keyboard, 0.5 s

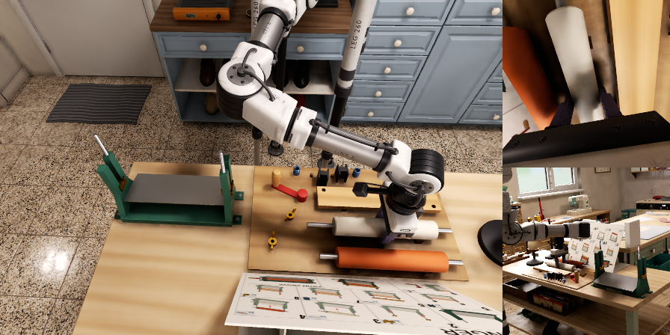R 291 679 325, 0 100 0, 6 0 100, 45. Base. Camera 707, -2 80 60, 100 2 0

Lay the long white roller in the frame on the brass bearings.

> a3 r26 w2 x10
